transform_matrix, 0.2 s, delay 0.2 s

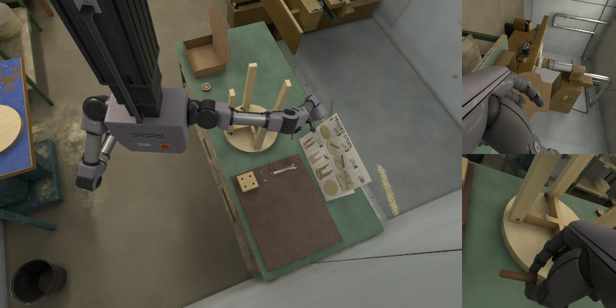R 211 -699 1015, -7 -11 -99, 20 97 -12, 5, tips 16 33 124, 22 61 126, 5 45 65, -12 42 58, -28 39 52. L 271 113 1178, 42 -67 61, -89 -16 43, 40, tips 15 -9 125, 24 -84 126, 5 -43 74, -11 -40 66, -27 -37 59. Base. Camera -564 -285 2409, 40 -4 -92, 3 -100 5
right matrix: -0.978 0.199 -0.069 0.211 0.206 0.972 -0.112 -0.699 0.045 -0.124 -0.991 1.015; gripper: 0.005; thumb: 0.016 0.033 0.124; index: 0.022 0.061 0.126; middle: 0.005 0.045 0.065; ring: -0.012 0.042 0.058; little: -0.028 0.039 0.052
left matrix: 0.189 -0.889 0.417 0.271 0.724 -0.161 -0.671 0.113 0.663 0.429 0.614 1.178; gripper: 0.040; thumb: 0.015 -0.009 0.125; index: 0.024 -0.084 0.126; middle: 0.005 -0.043 0.074; ring: -0.011 -0.040 0.066; little: -0.027 -0.037 0.059
base: 0.000 0.000 0.000

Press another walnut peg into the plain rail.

right matrix: -0.977 0.199 -0.070 0.210 0.206 0.972 -0.113 -0.701 0.046 -0.125 -0.991 1.016; gripper: 0.000; thumb: 0.016 0.039 0.122; index: 0.021 0.055 0.124; little: -0.028 0.039 0.053
left matrix: 0.190 -0.888 0.418 0.270 0.725 -0.160 -0.670 0.111 0.662 0.430 0.614 1.177; ring: -0.012 -0.040 0.065; little: -0.027 -0.037 0.060
base: -0.033 -0.052 0.129
